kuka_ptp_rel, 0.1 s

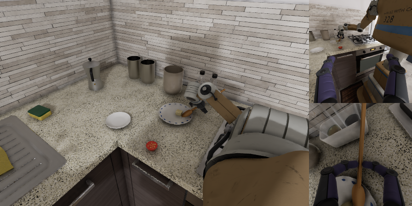R joints -1 52 27 72 -32 -70 -149, 288 -803 30, 5 -67 -74, -90 29 -33, 7, tips 0 -13 130, 0 11 131. L joints 64 30 -58 70 -84 54 108, 341 75 211, -45 -88 -13, -89 44 7, 126, tips 0 75 146, 0 -74 147. Torso joints 579. Camera 67 -74 566, 47 -67 -58, -82 -58 0

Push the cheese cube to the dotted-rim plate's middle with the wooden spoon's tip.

R: GRIP(0.0)
R: SET_thumb({thumb_x 0.0, thumb_y 0.2, thumb_z -1.3})
R: SET_index({index_x 0.0, index_y -3.2, index_z -3.0})
